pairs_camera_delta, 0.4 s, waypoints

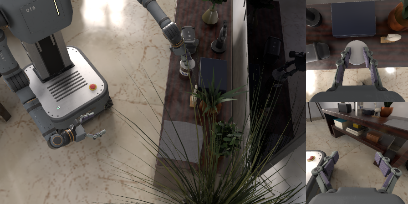R -269 104 1516, 77 -34 54, 58 73 -37, 100. L 181 -211 1559, 43 49 76, -15 87 -48, 37. Camera 1810, 4 -48 -88

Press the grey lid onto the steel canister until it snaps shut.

R: position x=+2 y=+1 z=+1 rotation rx=-0.1 ry=-0.1 rz=+0.0 | L: position x=+10 y=-11 z=-21 rotation rx=-0.3 ry=-1.1 rz=+0.2 grip=+19
